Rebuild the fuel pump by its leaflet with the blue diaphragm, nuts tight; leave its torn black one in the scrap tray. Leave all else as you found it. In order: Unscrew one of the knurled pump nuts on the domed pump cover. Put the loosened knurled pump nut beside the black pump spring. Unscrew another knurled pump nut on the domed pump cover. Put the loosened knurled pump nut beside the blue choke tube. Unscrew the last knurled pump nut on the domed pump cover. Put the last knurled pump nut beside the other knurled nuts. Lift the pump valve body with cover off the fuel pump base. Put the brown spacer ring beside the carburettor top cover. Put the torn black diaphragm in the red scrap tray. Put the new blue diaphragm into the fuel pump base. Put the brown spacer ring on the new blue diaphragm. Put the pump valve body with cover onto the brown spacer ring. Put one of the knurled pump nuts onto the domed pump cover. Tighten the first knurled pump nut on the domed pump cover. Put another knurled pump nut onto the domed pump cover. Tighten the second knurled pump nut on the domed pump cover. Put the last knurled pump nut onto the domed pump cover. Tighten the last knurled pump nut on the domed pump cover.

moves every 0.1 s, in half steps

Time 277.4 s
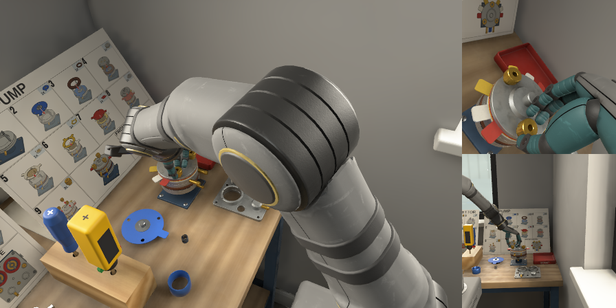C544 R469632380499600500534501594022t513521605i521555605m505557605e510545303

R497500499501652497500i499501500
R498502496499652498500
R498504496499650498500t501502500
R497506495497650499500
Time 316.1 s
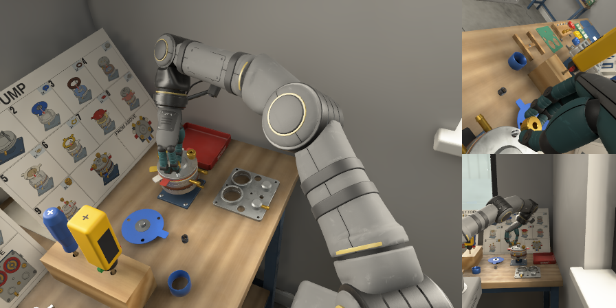C544 R469628379500600500476500403012t513527604i520550605m506552606e523576346

R517498474500518500500
R533500449500536500500
R552512422500552500500t501513496
R559530410498560501500t501515496i499493498m499493497
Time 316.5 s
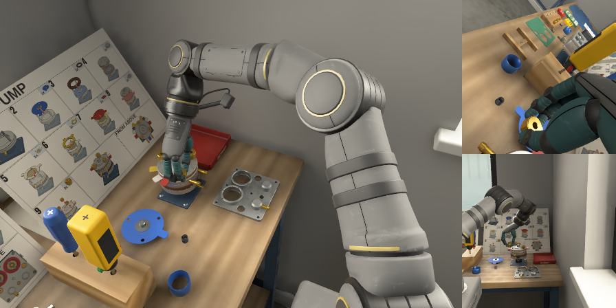C544 R474629371500600501458501409012t513527604i520551605m506552606e533566344

R558554408498564501500t502516494i499492497m499492496e600416441
R555572412497564499500t502517494i498491497m499491496
R550582423497564499500m500491496
R541588436497564499500
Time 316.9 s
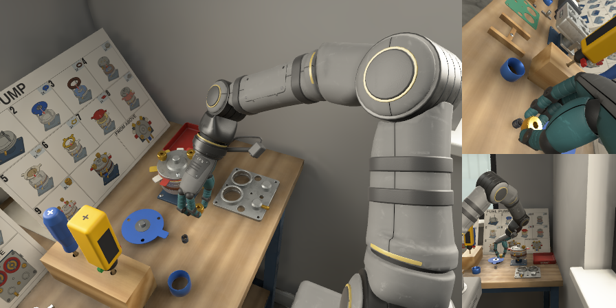C544 R482640358500600500429500429011t513528604i520550605m505552605e547554334

R529584455499564498500
R519576471499564498500
R512560483500564500500
R505548491500562500500
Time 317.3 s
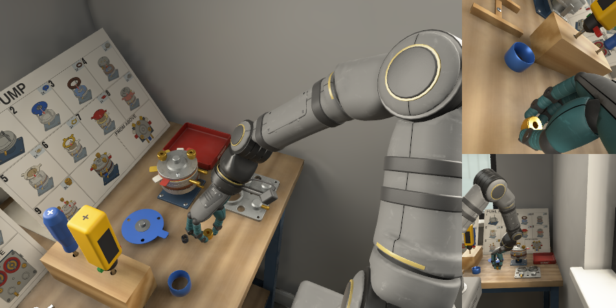C544 R485652353500600500409500459011t513528604i520551606m505552605e552552332

R503530496500548500500
hold
Rt500514495i499492497m500492497
Rt499511497i499494498m500494498
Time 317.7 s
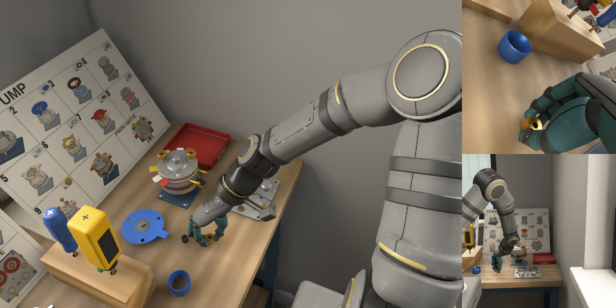C544 R486655353500600500403500474011t513528604i521550605m505552606e554552331

hold
Rm500493497
Rt501512496
hold
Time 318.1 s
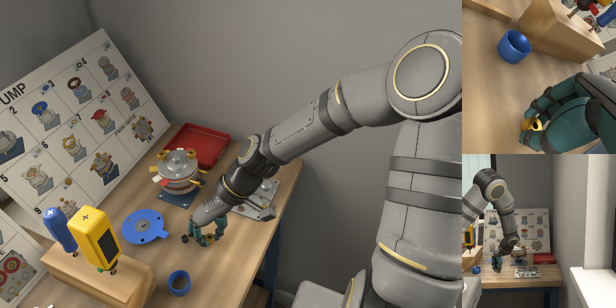C544 R486655353500600500403500474011t512527605i521550605m505552606e554552331

R497500499
hold
hold
R497500499
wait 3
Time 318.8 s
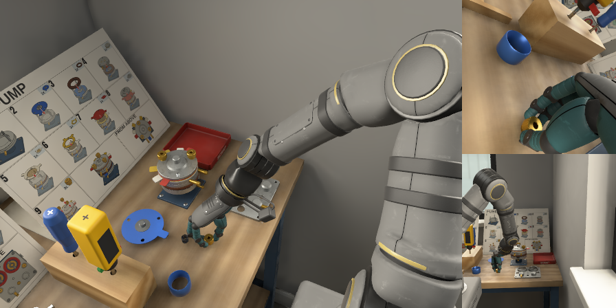C544 R485655352500600500403500474011t512527604i521550605m505552606e554552331

Rt501507498i499496499m500496498
Rt500501500i500499500m500499500
Rt500499500i500501500m500501500
Rt500499500i500501500m500502500
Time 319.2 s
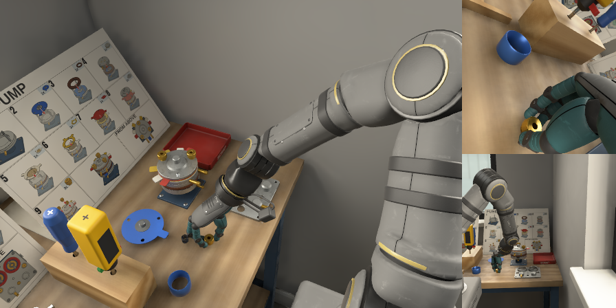C544 R485655352500600500403500474014t512525605i521551606m505553606e554552331

Rt500499500i500502500m500502500
Rt500498500i500503500m500503500
Rt500496500i500504500m500503500
Rt500497500
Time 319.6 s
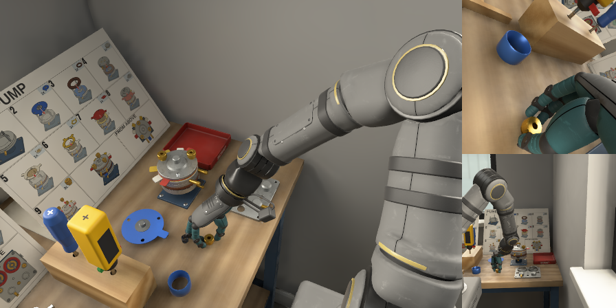C544 R485655352500600500403500474020t512523605i521555606m505556606e554552331

Rt500499500
Rt501500500i499501500
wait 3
Re479488492
Re463480487
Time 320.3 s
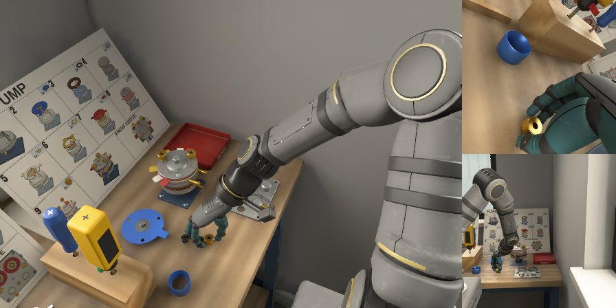C544 R485655352500600500403500474022t513522605i520556606m505557606e553552331

Re448476480
R498500501e446478479
Re445480478
Re445482478
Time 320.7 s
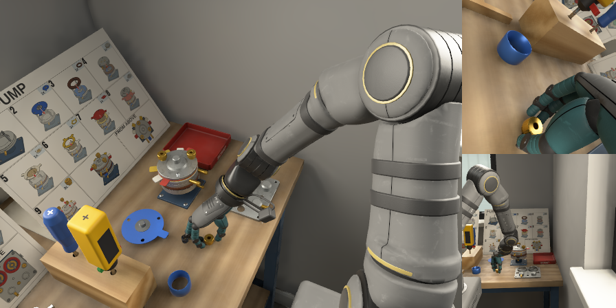C544 R485655352500600500403500474022t513522605i520556606m505557606e545548328

R501488502e453480471
R501468502
R500448504500522500500
R497436508500562500500
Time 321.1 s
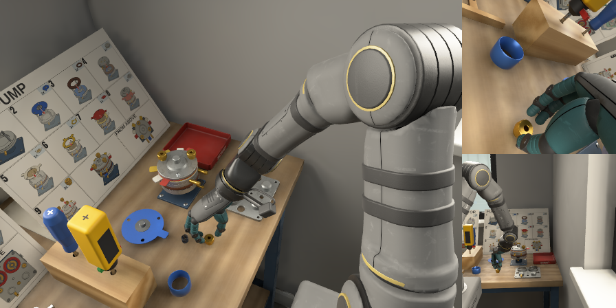C544 R485650353500600500402500479022t513522605i520556606m505557606e539544322

R494430516499602498500
R492430526499624498500
R492440530500616500500
R494456529500590500500
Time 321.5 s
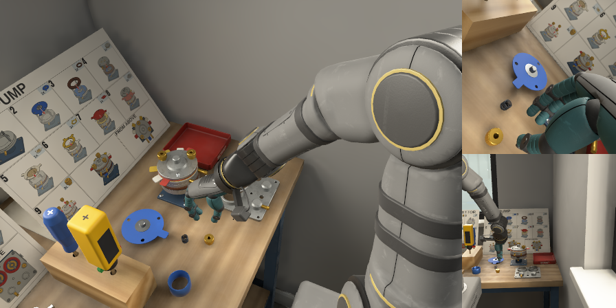C544 R484639356500600500409500541022t513522605i520556606m505557606e538537304

R493470523500562500500
R494476520500546500500
R495480518502538499500
R495480518502538499500
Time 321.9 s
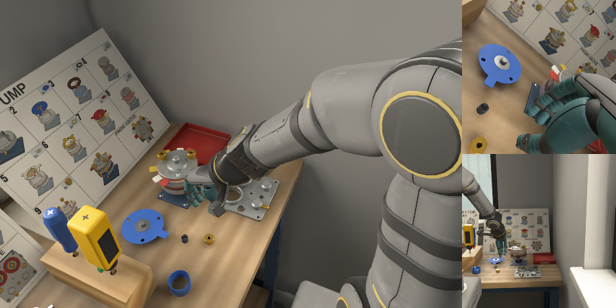C544 R484636359500600500423500564022t513522605i520556606m505557606e537536298

R495480518500538500500
R493482519500538500500
R493484517500536500500
R493486517500534500500
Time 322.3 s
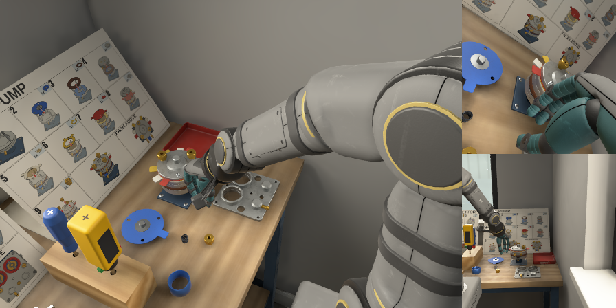C544 R483633362500600499438501578022t513522605i520556606m505557606e537536296

R493486517500532500500
R495486518500532500500
R495486518500532500500
R498486519500534500500
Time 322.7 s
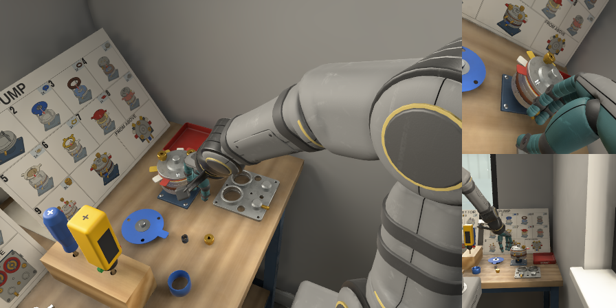C544 R482631364500600499453501588022t513522605i520556606m505557606e536536296

R496486520502534499500
R495486522502538499500
R489484536502564499500
R485480556500596500500e481518576
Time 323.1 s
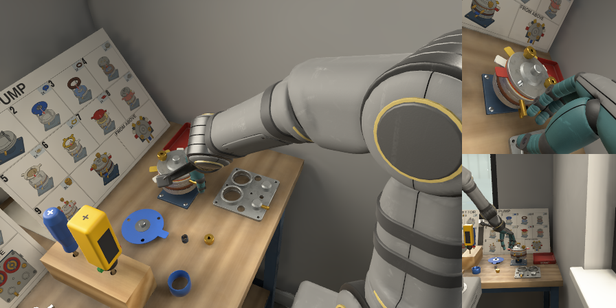C544 R481628368500600499477501597022t513522605i520556606m505557606e535536298

R480480574502620499500e467534611
R479482585502632499500
R477488586502636499500
R478496584502636499500
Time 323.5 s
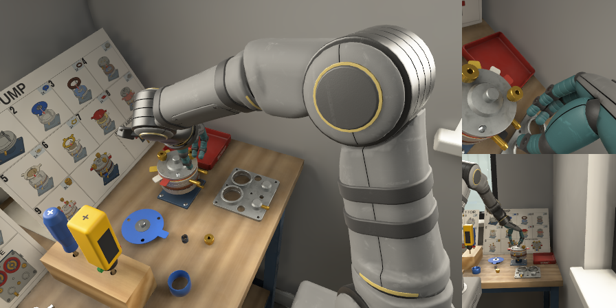C544 R478625382499600499547501588022t513522605i520556606m505557606e529543317

R479504572501636497500
R484512559501636497500
R489522541501636497500
R493530523501628497500
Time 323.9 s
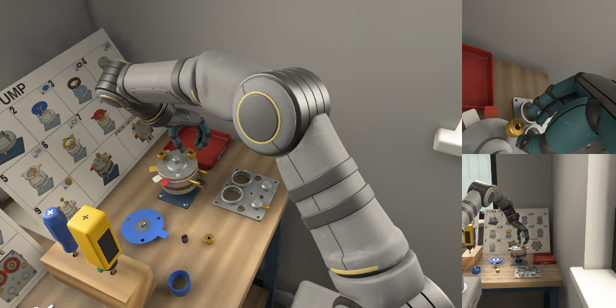C544 R475627392499600500595501531022t513522605i520556606m505557606e513561332

R496530511501592497500
R499526503499552498500
R500522500
R500518500e502516508
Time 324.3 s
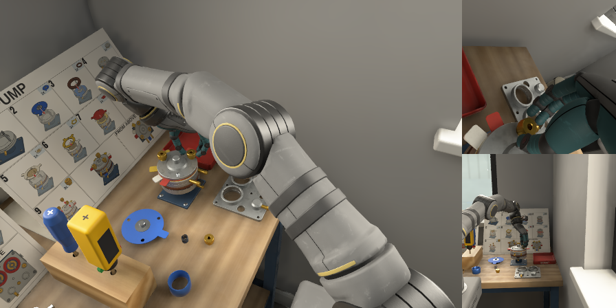C544 R475631392500600500600500500022t513522605i520556606m505557606e505575337

hold
R500506500
R500502500
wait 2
Rt500506500i500494500m500494500
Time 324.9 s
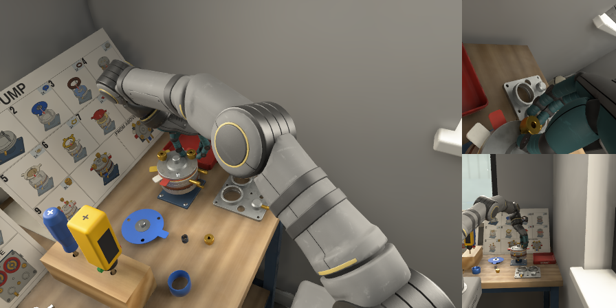C544 R475632392500600500600500500022t513522605i520556606m505557606e506576338

hold
Rt500506499i500493499m500494499
Rt500501499i500498499m501496499
Rt500508497i499495498m500496498
Rt501515495i498492497m500493497
Rt501518494i498490497m499492496
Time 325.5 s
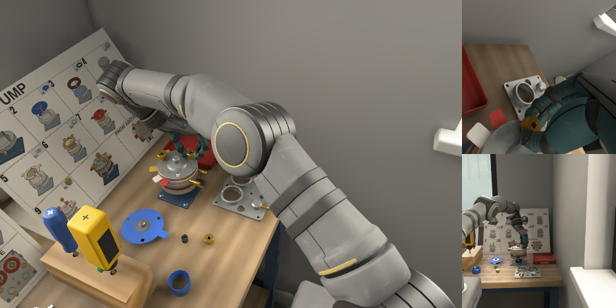C544 R475633392500600500600500500012t513527604i520552605m505551605e506576338

Rt501514496i499492498m500494497
R500498500500476500500
R500498500500438500500
R500498500501400502500i498491497
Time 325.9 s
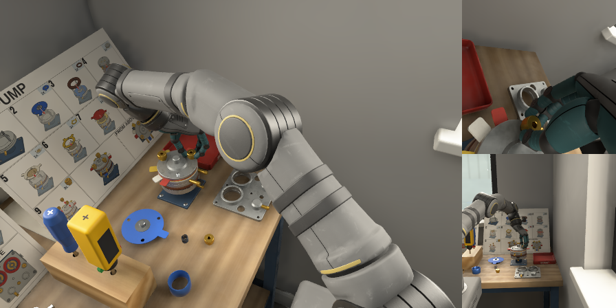C544 R475633392500600500598500518012t513527604i521552606m505552605e507572337

R500498500501376502500e567392464
R500498500501368502500t501515495m499492497
R500498500500366500500t502517494i498491497m499491497
R500498500500366500500t502519493i499490497m500491496
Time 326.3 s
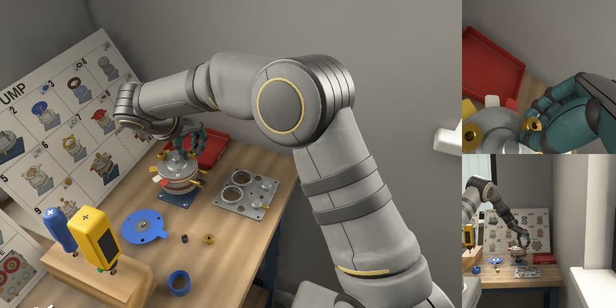C544 R475632393500600500562500579011t513527604i520551605m504551605e518556330

R500500500500366500500e580436459
R500500500498366501500
R498498501498366501500i498492497
R497500499498366501500
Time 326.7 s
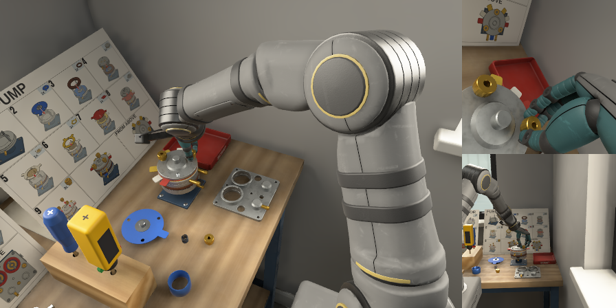C544 R475633392501600499491501600011t513527604i521550606m505551605e530547325

R497500499499364503500e600508523
R497502499499366503500
R496498502500366504500
R496496502501366506500
